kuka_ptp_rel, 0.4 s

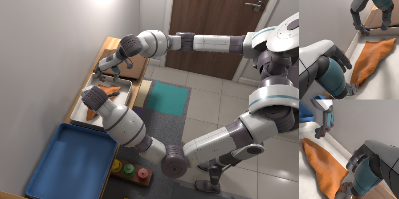R joints 74 14 -52 86 38 -88 37, 800 63 437, 2 0 -100, 97 24 2, 40, tips 21 28 153, 30 88 155, 6 88 155. L joints 64 29 -22 79 59 -90 -21, 818 252 436, 2 -1 -100, -74 67 -2, 44, tips 22 -25 153, 30 -90 155, 6 -90 154. Torso joints 569. Base. Camera 420 898 1522, 10 -57 -82, -97 -23 4

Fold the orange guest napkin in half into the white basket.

R: PTP_REL {A1 0.62, A2 -0.39, A3 0.30, A4 -2.84, A5 2.28, A6 2.47, A7 -5.03}
R: GRIP(40.0)
L: PTP_REL {A1 3.15, A2 -1.95, A3 -1.23, A4 -8.35, A5 5.70, A6 -1.64, A7 -14.70}
L: GRIP(44.0)
